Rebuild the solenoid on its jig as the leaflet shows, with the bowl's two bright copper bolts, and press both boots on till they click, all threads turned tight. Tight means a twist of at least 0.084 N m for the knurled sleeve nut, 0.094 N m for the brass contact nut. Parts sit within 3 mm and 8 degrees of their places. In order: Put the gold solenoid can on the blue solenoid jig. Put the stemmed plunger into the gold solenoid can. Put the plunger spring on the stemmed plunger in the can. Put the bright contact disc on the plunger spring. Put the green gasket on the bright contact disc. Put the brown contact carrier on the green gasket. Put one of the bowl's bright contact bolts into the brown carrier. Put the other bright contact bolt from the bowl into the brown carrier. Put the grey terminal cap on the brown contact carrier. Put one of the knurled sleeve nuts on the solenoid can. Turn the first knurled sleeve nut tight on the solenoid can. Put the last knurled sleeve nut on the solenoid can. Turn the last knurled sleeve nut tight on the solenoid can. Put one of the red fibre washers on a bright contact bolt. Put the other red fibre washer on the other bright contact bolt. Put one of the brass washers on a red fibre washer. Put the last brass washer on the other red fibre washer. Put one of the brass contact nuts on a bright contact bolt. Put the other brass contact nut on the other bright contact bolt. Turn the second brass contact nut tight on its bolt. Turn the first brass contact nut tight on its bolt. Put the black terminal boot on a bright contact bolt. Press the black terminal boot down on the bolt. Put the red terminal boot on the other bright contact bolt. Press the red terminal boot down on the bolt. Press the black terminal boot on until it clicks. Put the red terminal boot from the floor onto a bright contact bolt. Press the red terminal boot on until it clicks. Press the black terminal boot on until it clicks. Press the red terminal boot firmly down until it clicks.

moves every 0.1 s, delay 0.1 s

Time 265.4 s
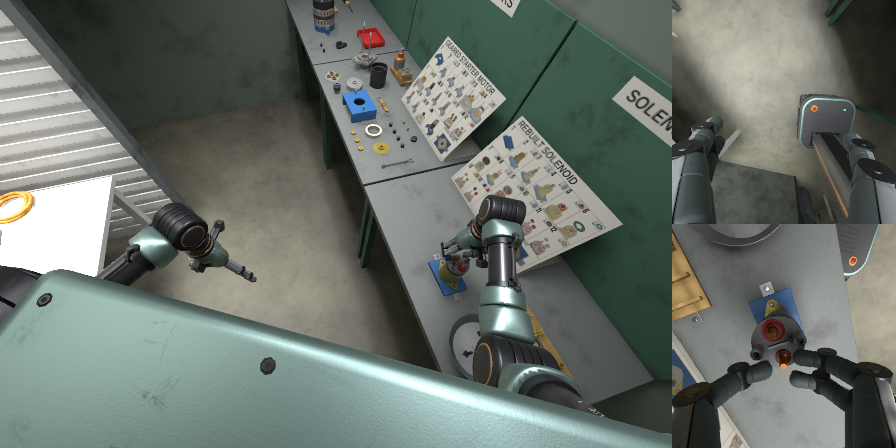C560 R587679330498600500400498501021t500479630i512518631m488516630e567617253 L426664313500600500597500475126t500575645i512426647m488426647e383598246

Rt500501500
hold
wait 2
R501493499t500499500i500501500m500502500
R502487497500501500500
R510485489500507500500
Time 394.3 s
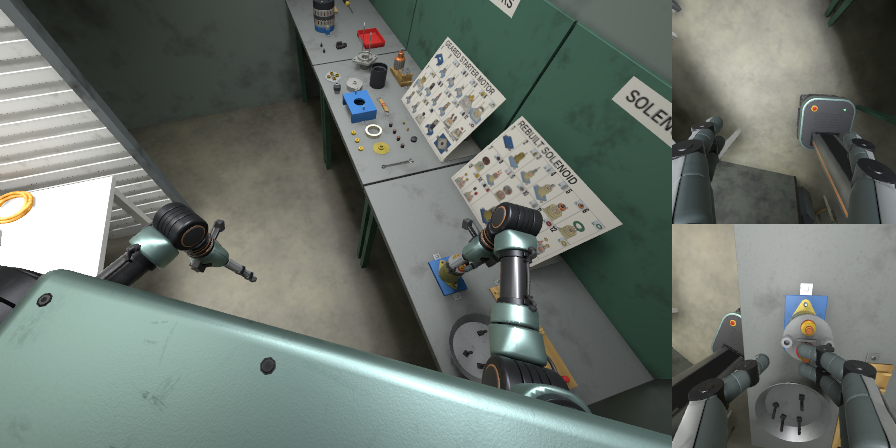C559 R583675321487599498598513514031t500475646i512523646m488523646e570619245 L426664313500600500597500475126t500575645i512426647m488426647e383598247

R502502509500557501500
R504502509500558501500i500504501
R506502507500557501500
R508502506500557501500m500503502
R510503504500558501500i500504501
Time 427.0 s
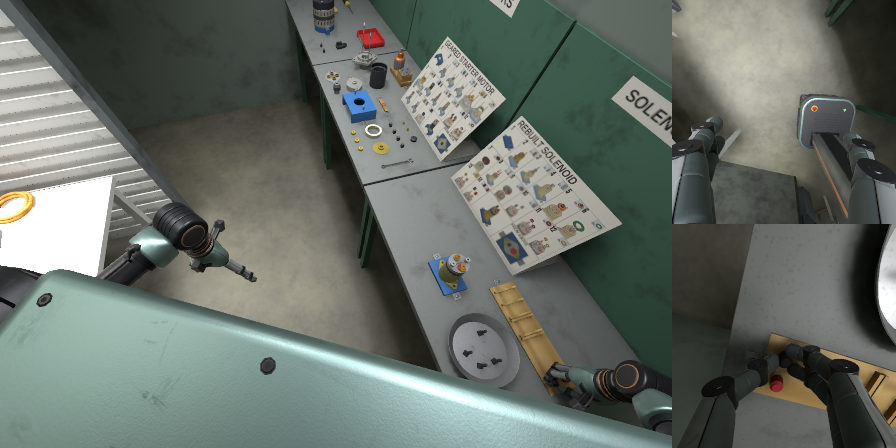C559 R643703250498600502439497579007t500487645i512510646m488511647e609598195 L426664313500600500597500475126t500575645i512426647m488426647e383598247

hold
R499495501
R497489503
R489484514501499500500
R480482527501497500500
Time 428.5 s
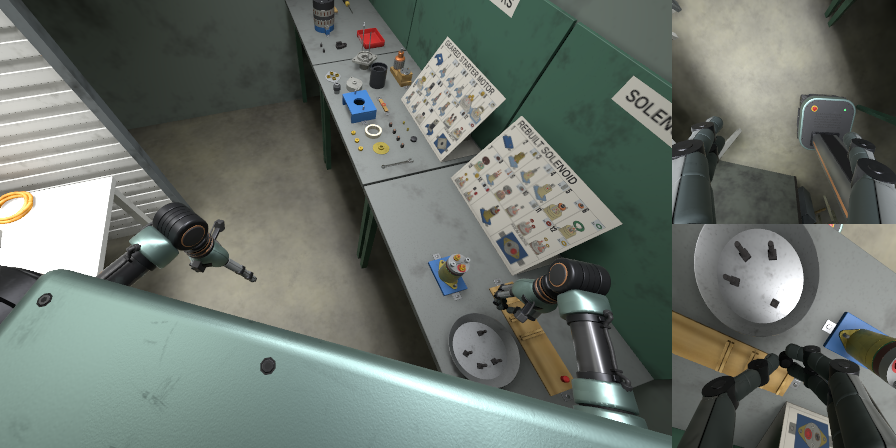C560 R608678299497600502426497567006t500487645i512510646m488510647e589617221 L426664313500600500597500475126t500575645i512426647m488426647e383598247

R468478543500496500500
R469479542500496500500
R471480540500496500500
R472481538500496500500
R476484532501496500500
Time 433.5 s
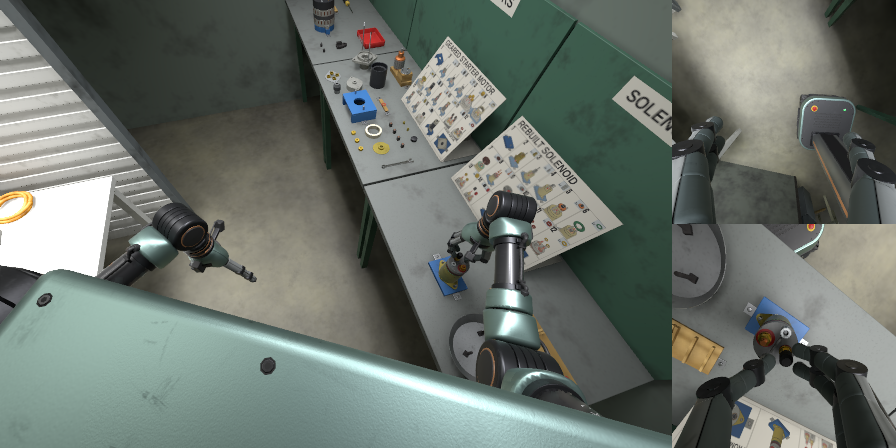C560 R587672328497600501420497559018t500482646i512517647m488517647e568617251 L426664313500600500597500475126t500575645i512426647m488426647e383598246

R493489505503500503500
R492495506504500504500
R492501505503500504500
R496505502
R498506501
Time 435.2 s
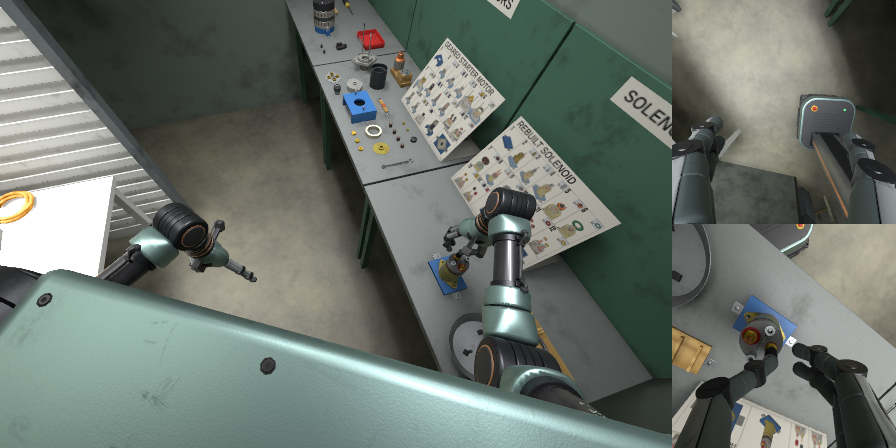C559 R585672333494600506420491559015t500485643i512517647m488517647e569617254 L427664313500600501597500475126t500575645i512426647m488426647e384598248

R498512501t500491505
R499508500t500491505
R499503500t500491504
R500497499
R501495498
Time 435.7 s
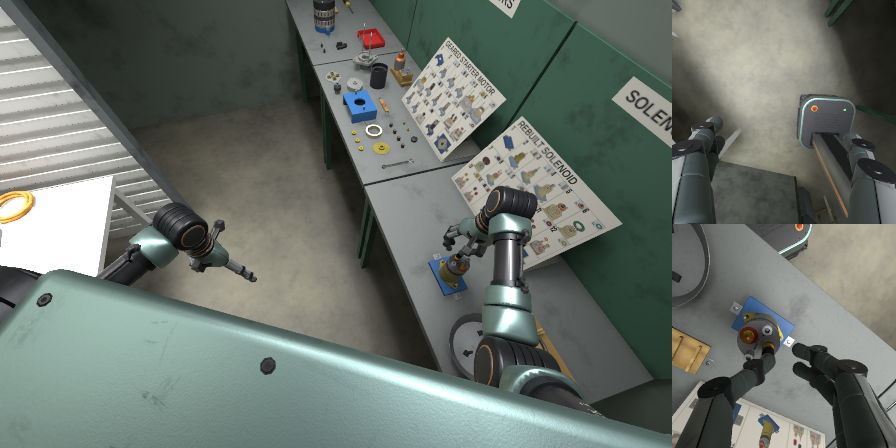C559 R584670332493600506420491559020t500480647i512517647m488517647e568617252 L427664313500600500597500475126t500575645i512426647m488426647e383598247

R501493498t500497501
Rt500503498
R500497498t500506497
Rt500506497
hold
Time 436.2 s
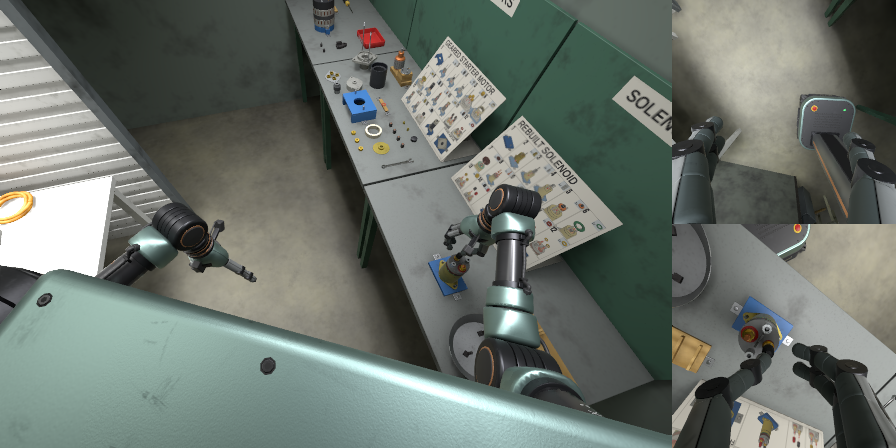C560 R583668332492599506420490559020t500479647i512517647m488517647e568617251 L426664313500600500597500475126t500575645i512426647m488426647e383597246

hold
hold
R505499493t500499500i500501500m500501500
R511499486500501500500
R520500476
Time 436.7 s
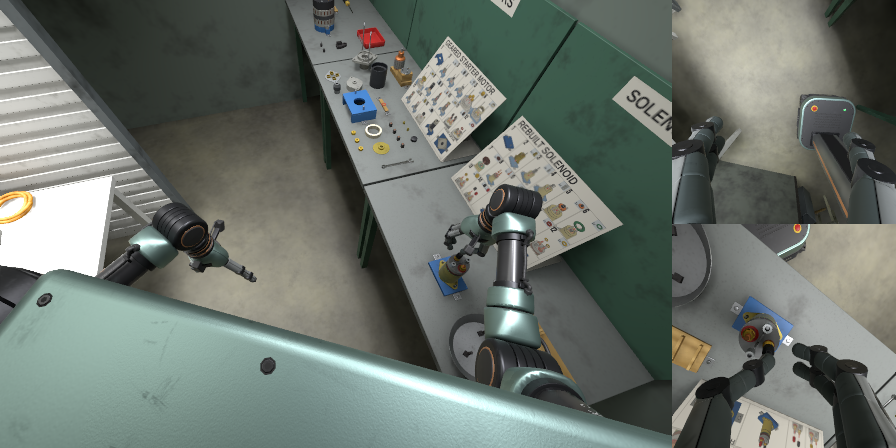C560 R585668330492599506420490559019t500481646i512517647m488517647e570618249 L426664312500600500597500475126t500575645i512426647m488426647e383597246

R527500468499501500500
R534502460499501499500
R536504457
R538508454500501499500
R537512456499501499500
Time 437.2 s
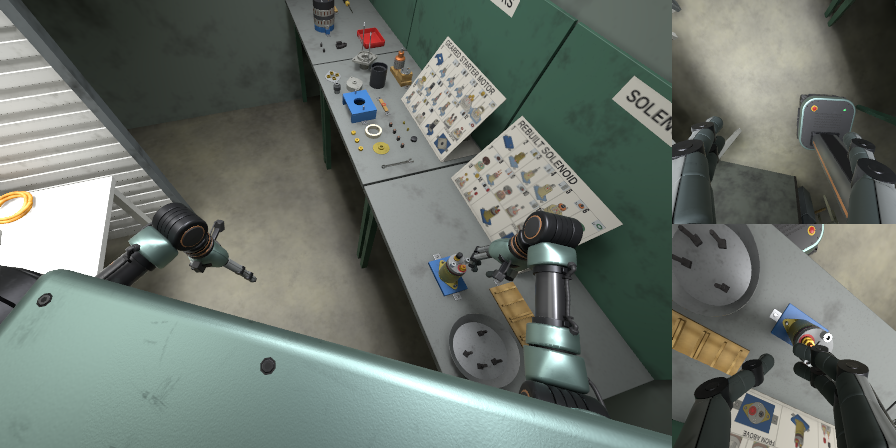C560 R601670311493600505421491561020t500481646i512518647m488518647e587617228 L426664313500600500597500475126t500575645i512426647m488426647e383597246

R536516457499501499500
R536517457
R535517457499501500500
R535518457499501499500
R535518458500501499500
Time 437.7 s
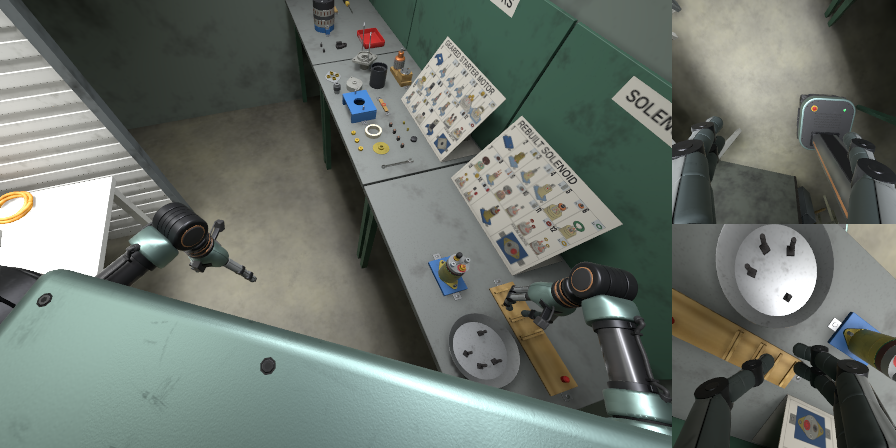C560 R621679287495600504422494562020t500481646i512518647m488518647e604607208 L426664313500600500597500475126t500575645i512426647m488426647e383598247

R535517458499501499500
R536517456499502499500
R535517457
R534517459500501499500
R531515462499501498500
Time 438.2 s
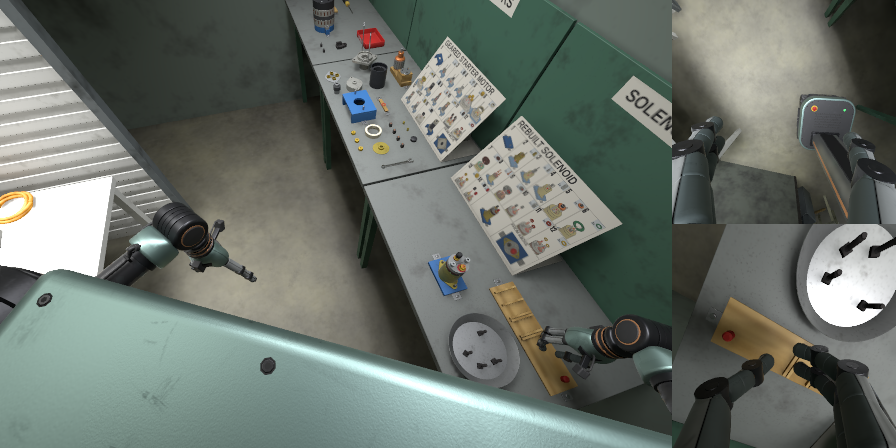C559 R641689264496600503424495564020t500481646i512518647m488518647e614595197 L426664313500600500597500475126t500575645i512426647m488426647e383598247

R525512469
R519510476
R511508486
R504507494
R500504499
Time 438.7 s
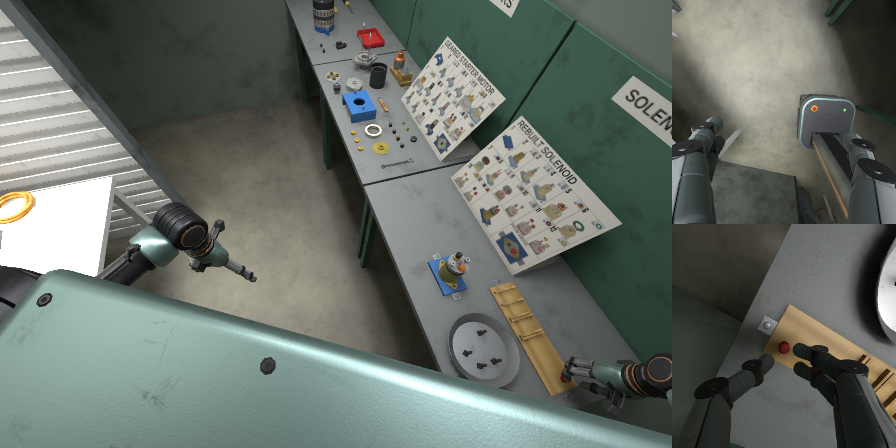C559 R652695251497600502424497565020t500481646i512518647m488518647e614593197 L426664313500600500597500475126t500575645i512426647m488426647e383598247

R499501500
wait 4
R499499500
hold
R499499500
hold
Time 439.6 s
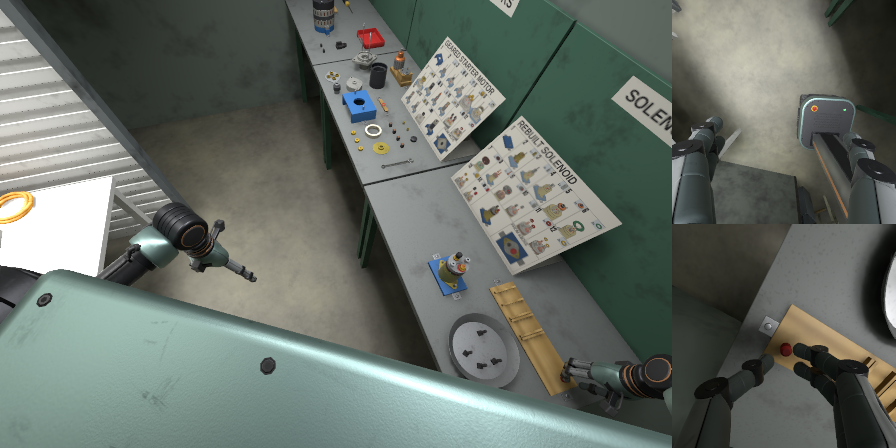C559 R651696252498600502424497565020t500481646i512518647m488518647e614594197 L426664313500600500597500475126t500575645i512426647m488426647e383598247

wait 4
R499505500
R499511500
R499513500
R500513500
R500510500
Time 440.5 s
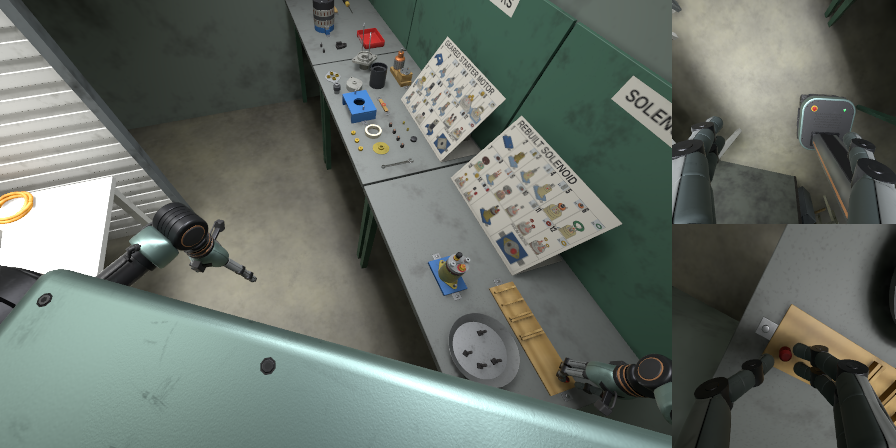C559 R651701252497600502424497565020t500481646i512518647m488518647e611599200 L426664313500600500597500475126t500575645i512426647m488426647e383598247

R499506499
hold
hold
hold
Rt500504500i500495499m500495499
Rt500505500i500494499m500494499
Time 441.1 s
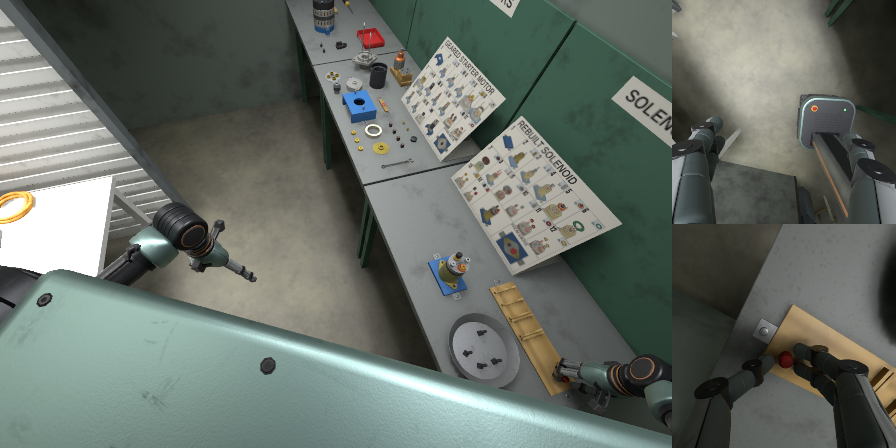C559 R651703252498600502424497565020t500481645i512518647m488518647e610600201 L426664313500600500597500475126t500575645i512426647m488426647e383598247

Ri500494500m500494500
Rt500505500i500495500m500495500
Rt500505500i500495500m500495500
Rt500503500i500495500m500497500
Rt500499500i500497500m500500499
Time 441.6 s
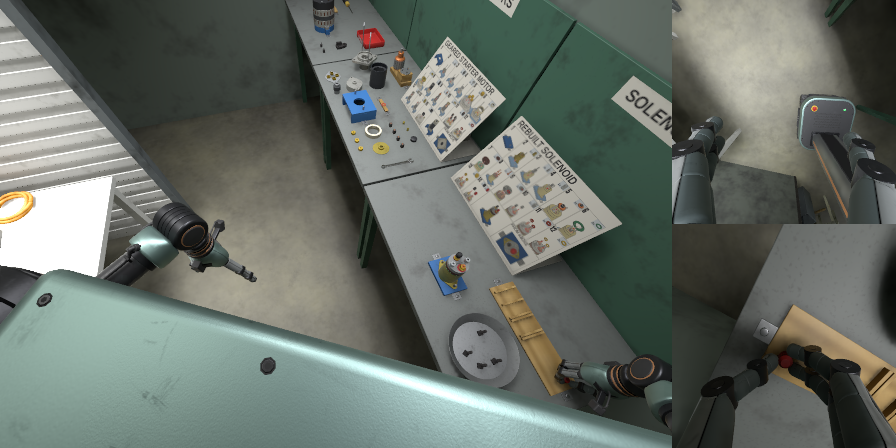C559 R651703252498600502424497565008t500486646i512511647m488512647e610600201 L426664313500600500597500475126t500575645i512426647m488426647e383598247

Rt500504498i500498498m500497498
Rt500507497i500497498m500495498
hold
hold
R500495500
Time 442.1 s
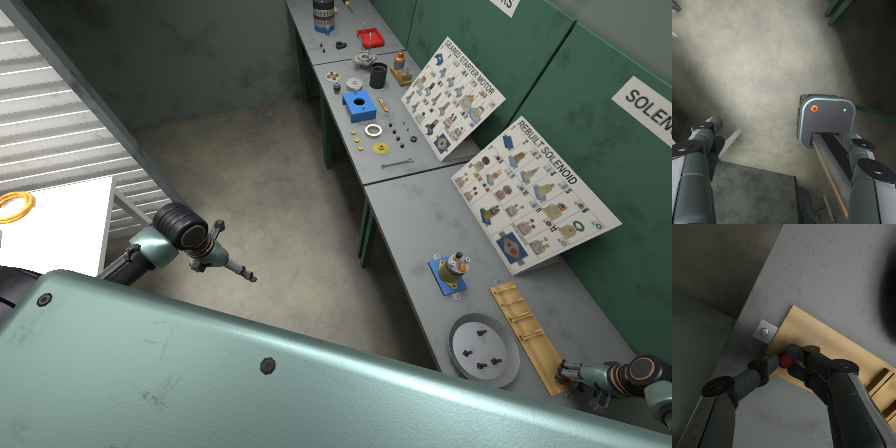C559 R651703252498600502424497565006t500487645i512510646m488511647e610600201 L426664313500600500597500475126t500575645i512426647m488426647e383598247

R497489503
R488484513500497500500t500505498i500496498
R479483523500494500500
R471481531500491500500
R467479536500490500500
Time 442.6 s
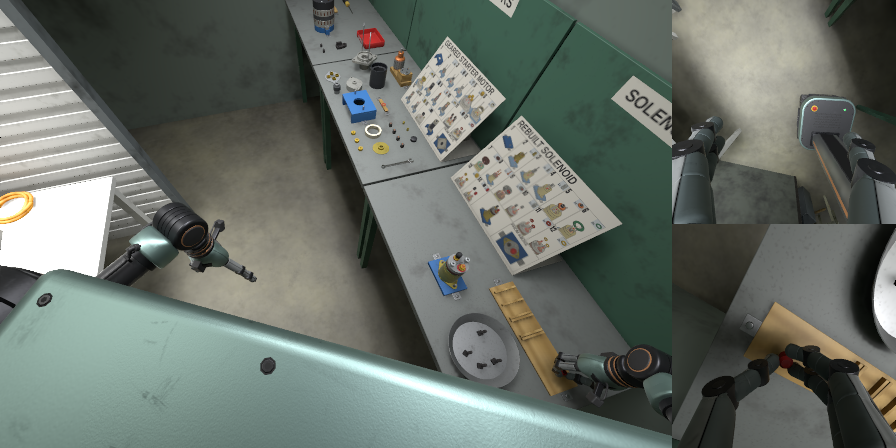C559 R645697259498600502420497560006t500487645i512509646m488511647e610599200 L426664313500600500597500475126t500575645i512426647m488426647e383598247

R465478538500490500500
R465479538500490500500
R465479539501490500500
R465479539501490500500
R465479538500490500500
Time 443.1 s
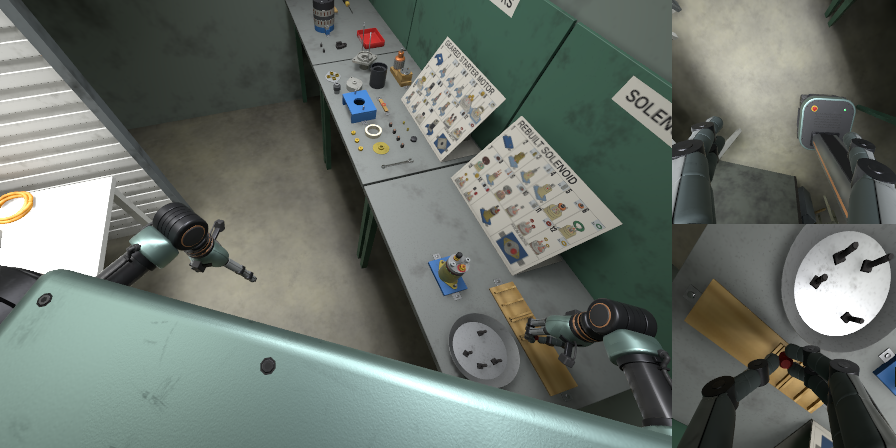C559 R626686280498600502410497544006t500487645i512509646m488511647e602608207 L426664313500600500597500475126t500575645i512426647m488426647e383598247

R465479538500490500500
R465479537500490500500
R465479538500490500500
R466480537500490500500
R466480536500490501500
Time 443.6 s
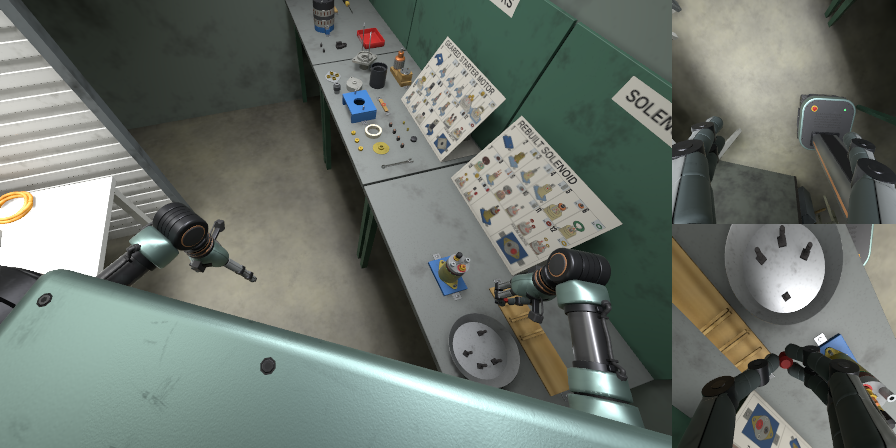C560 R609675299498600501404497528006t500487645i512509646m488511647e590616222 L426664313500600500597500475126t500575645i512426647m488426647e383598247

R468480535500491501500
R470481533500492500500
R475485526500493500500
R481489519500494500500
R490497510i500497499m500494498
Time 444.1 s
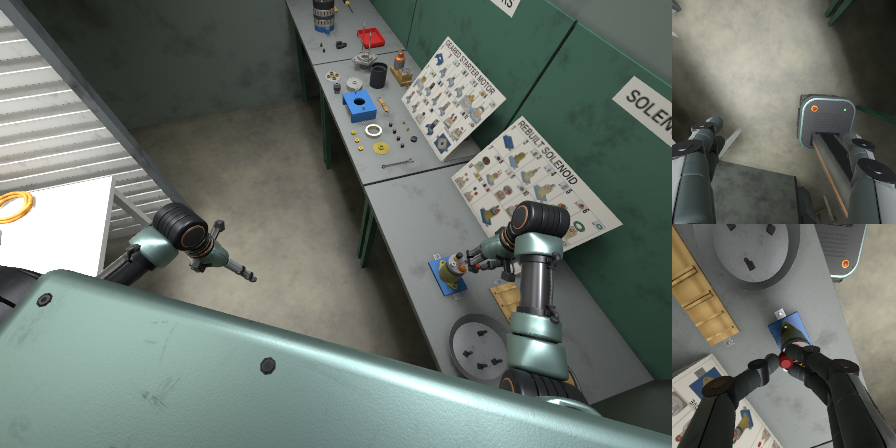C560 R592665318497600500401497511006t500487645i512509646m488511647e574619241 L426664313500600500597500475126t500575645i512426647m488426647e383598246

R496503504501499500500
hold
hold
hold
hold
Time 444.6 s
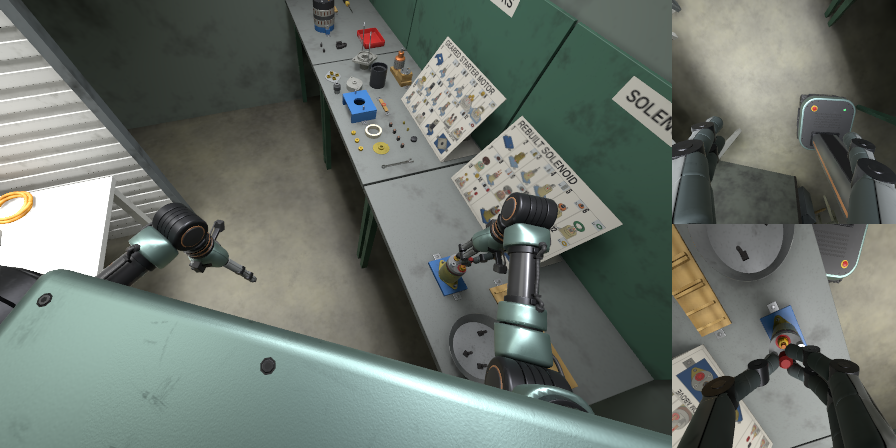C560 R589666321497600501400497508006t500487645i512509646m488511647e571619245 L426664313500600500597500475126t500575645i512426647m488426647e383598246

hold
hold
R501500498
hold
hold
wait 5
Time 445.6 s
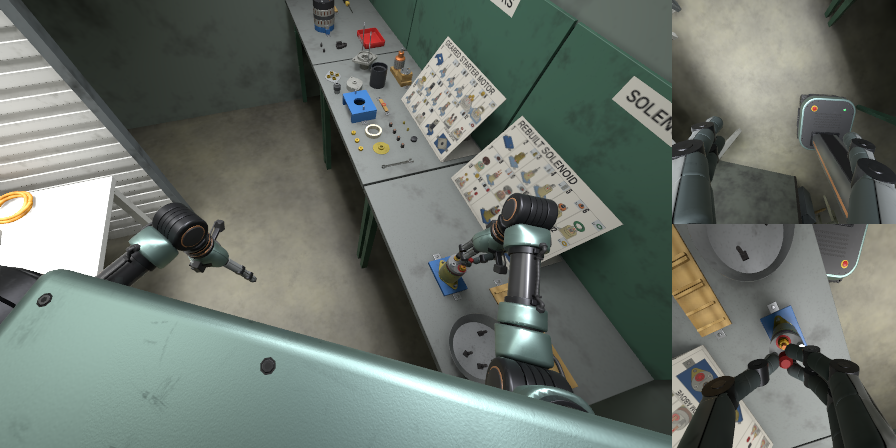C560 R589666321497600501400497508006t500487645i512509646m488511647e571619244 L426664313500600500597500475126t500575645i512426647m488426647e383598246

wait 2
R501505499
R501511498
R501513498499500501500
R501512498
R501510499
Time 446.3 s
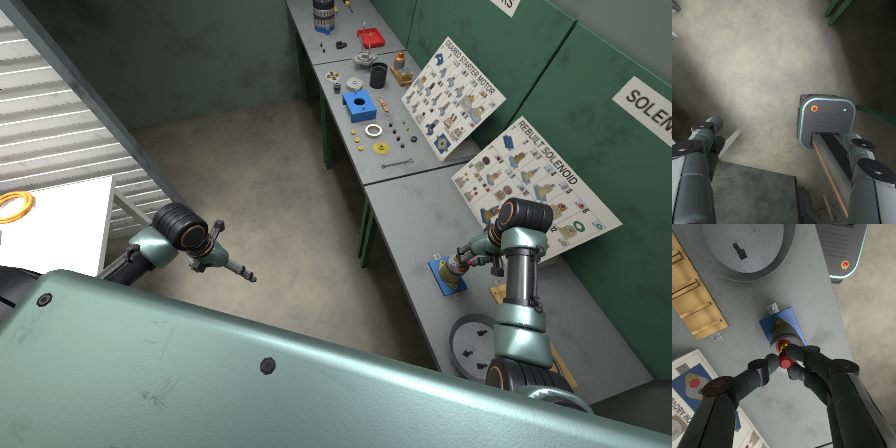C560 R590671321496600500400496508006t500487645i512509646m488511647e571619244 L426664313500600500597500475126t500575645i512426647m488426647e383598246

R500507499
R500505499
R500505499
hold
hold
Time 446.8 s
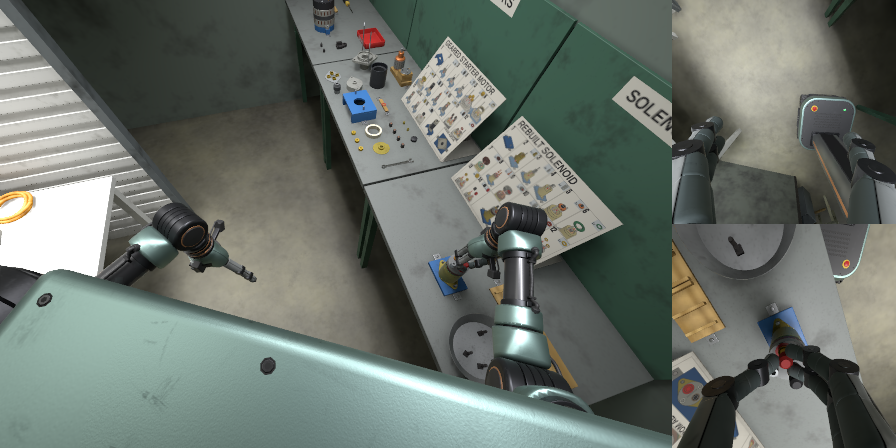C560 R590674321496600500400496508005t500487645i512509646m488511647e571619244 L426664313500600500597500475126t500575645i512426647m488426647e383598246

Rt500503499i500500501m500496498
hold
Ri500499500
Rm500496499
Rt500501500i500499500m500498500
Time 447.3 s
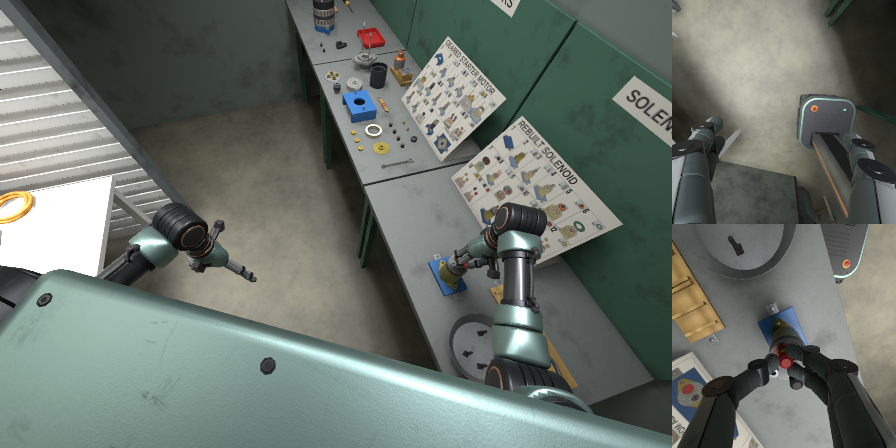C560 R590674321496600500400496508006t500487645i512510647m488511646e571619244 L426664313500600500597500475126t500575645i512426647m488426647e383598246

Rt500499500i500501500m500501500
Rt500498500i500502500m500502500
Rt500497500i500504500m500503500
Rt500496500i500505500m500504500
hold
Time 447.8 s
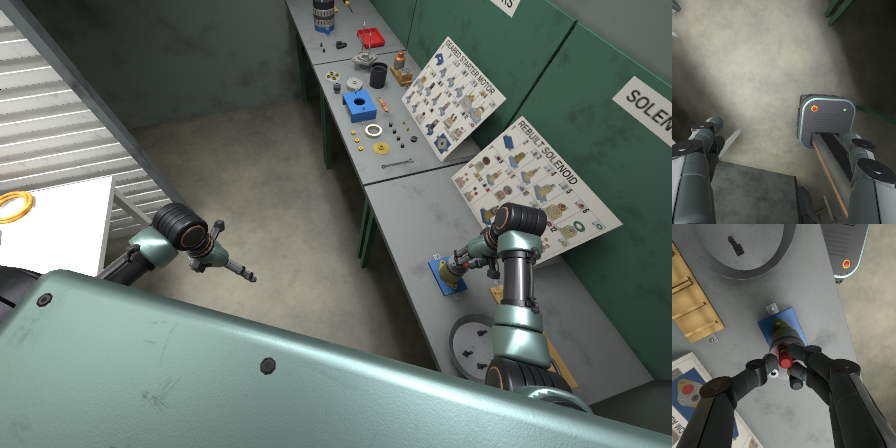C560 R590674321496600500400496508012t500484646i512512647m488514647e571619244 L426664313500600500597500475126t500575645i512426647m488426647e383598246

Rt500499500i500505500m500503500
Ri500503500
hold
hold
hold
R501494499
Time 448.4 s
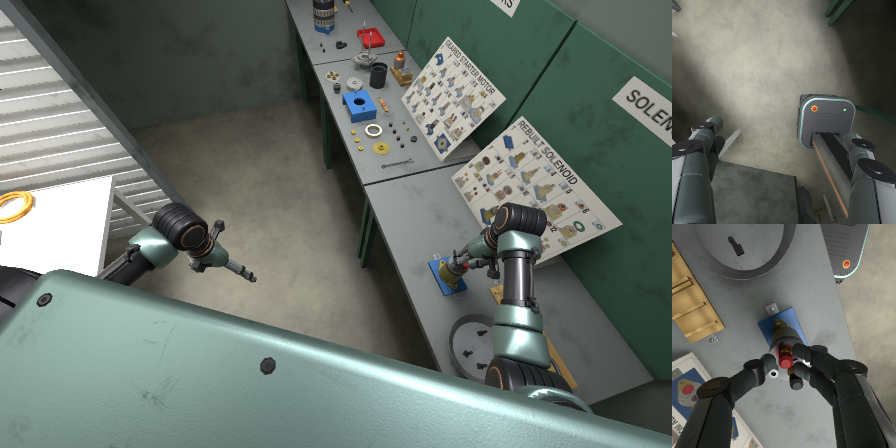C560 R590674321496600500400496508017t500482646i512517647m488517647e571619244 L426664313500600500597500475126t500575645i512426647m488426647e383598246

R500488499
R496486499501500502500
R491489500501500503500
R490496500500500504500
R490502501500500504500
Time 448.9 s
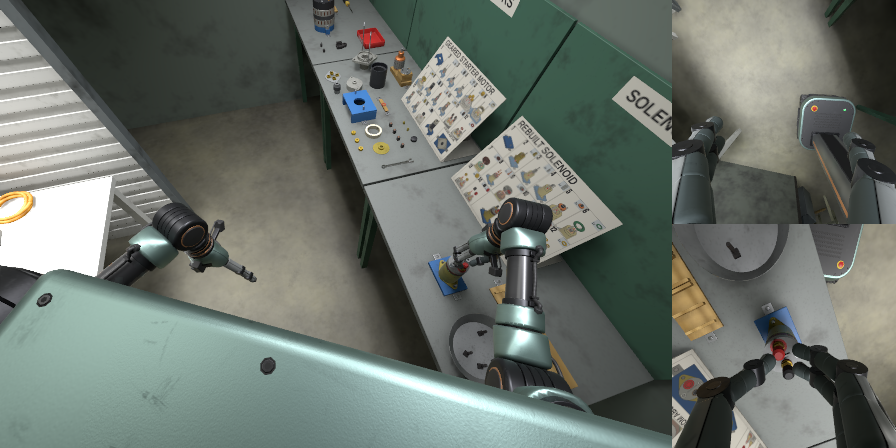C560 R586670321492600501401492508017t500482646i512517647m488517647e571619244 L426664313500600500597500475126t500575645i512426647m488426647e383598246

R494505500
R499506499
R500507498t500499500
R500509498
R499511499500500501500
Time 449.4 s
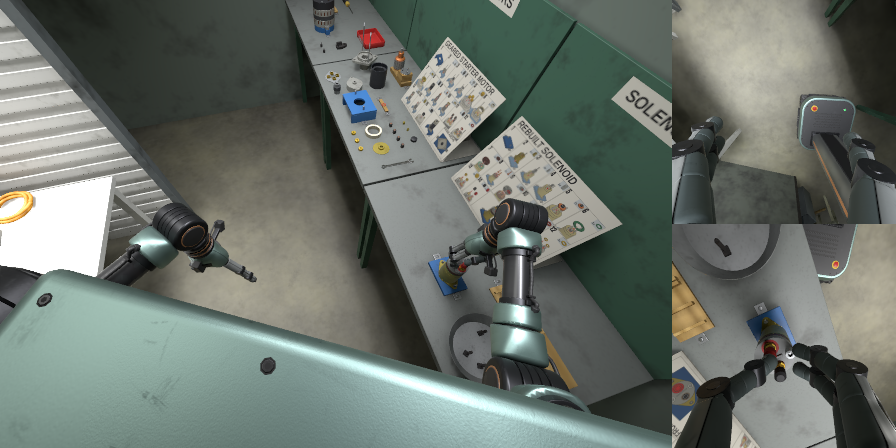C559 R585671322491600501401491508016t500484644i512517647m488517647e570619245 L426664313500600500597500475126t500575645i512426647m488426647e383598247

R499513499t500496502
R499514498
R499515498t500493504
Rt500492505
Rt500490506
Rt500489507
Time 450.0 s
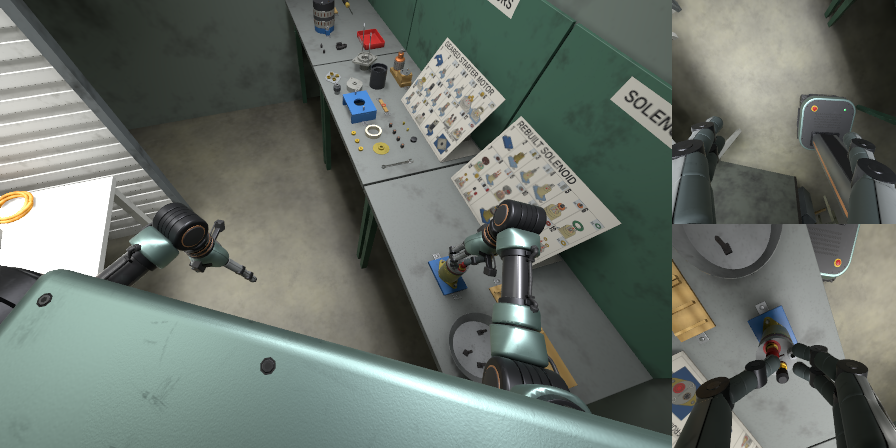C559 R586672323492600502401492508013t500487642i512517647m488517647e571619246 L427665313500600501597500475126t500575645i512426647m488426647e384598248

Rt500487507
Rt500486507
R498511499t500485506
R498507499t500485506
R499502498t500485505
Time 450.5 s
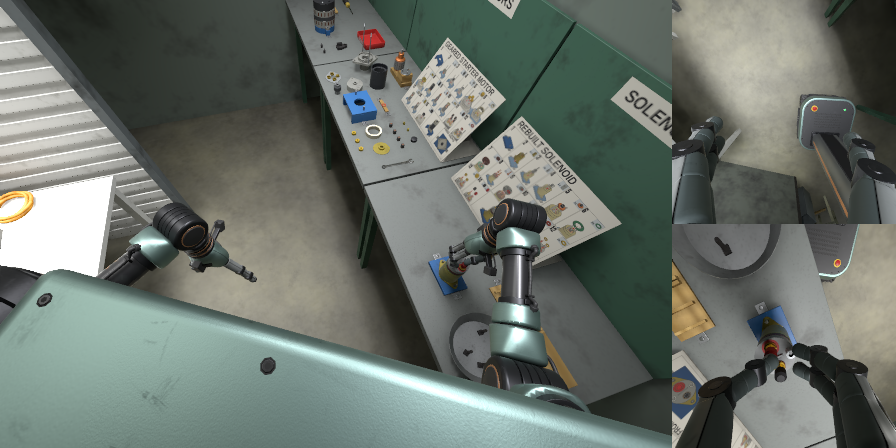C559 R586671323492600501401492508016t500484645i512517647m488517647e570619246 L427664313500600500597500475126t500575645i512426647m488426647e384598247

R501497498
R503494498t500488503
R503493498t500494501
Rt500507498
R499497498t500510497
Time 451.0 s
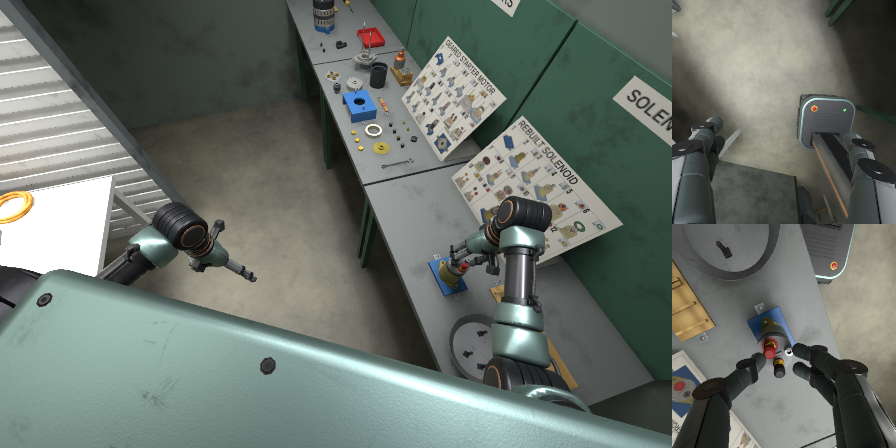C560 R585668321490600501401490508027t500473649i512517647m488517647e570619244 L426664313500600500597500475126t500575645i512426647m488426647e382597246

Rt500509497
hold
R501499499t500501499i500501500m500501500
R501495499
R502493499500499500500
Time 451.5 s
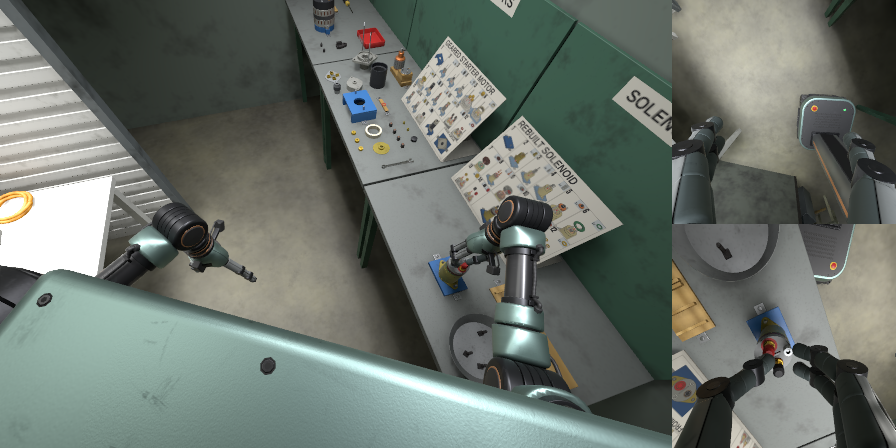C560 R585668321490600501401490508019t500481646i512518647m488518647e570619244 L426664313500600500597500475126t500575645i512426647m488426647e383598246

R507499498500497497500
R512506498500495495500
R511508498500495496500
R508506499500497497500
R504503499
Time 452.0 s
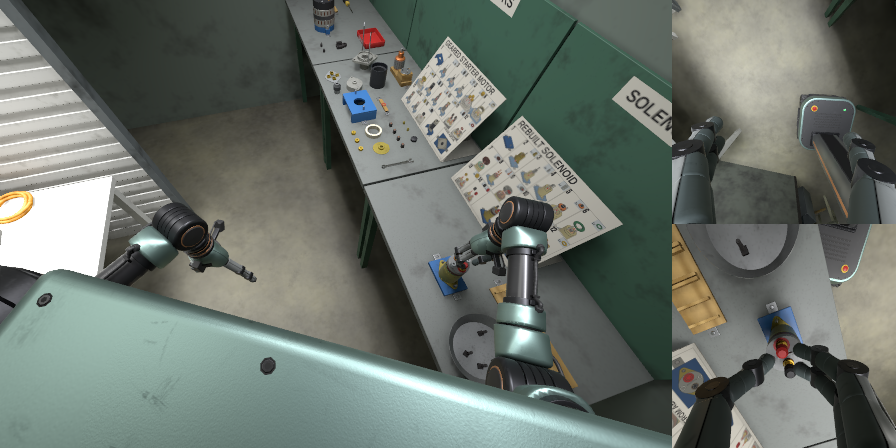C560 R589670321496600500400496502020t500481646i512518647m488518647e571619244 L426664313500600500597500475126t500575645i512426647m488426647e383598246

hold
hold
hold
R500503498
R500508498
R500509499
